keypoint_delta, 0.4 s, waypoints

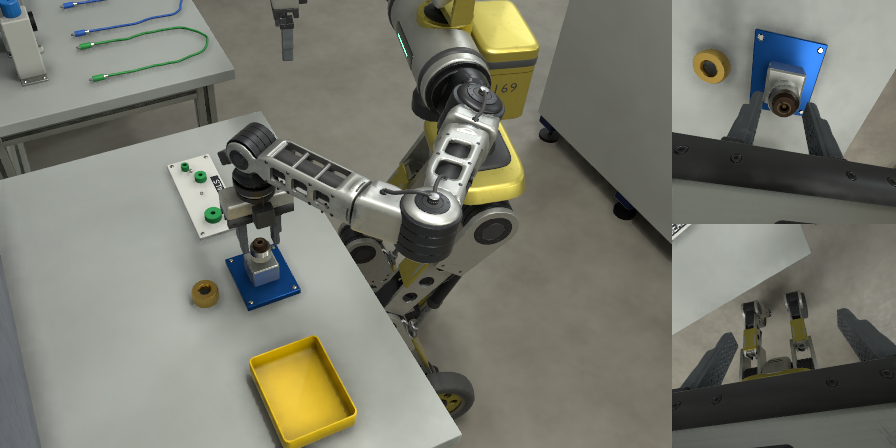R -82 821 1256, 0 100 0, -17 0 99, 110. L -107 951 840, 0 100 0, 92 0 39, 44. Base. Camera 1054, 2 73 68, 100 -2 0

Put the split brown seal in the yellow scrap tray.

R500500500 L500500500472499488527499512 B500500500
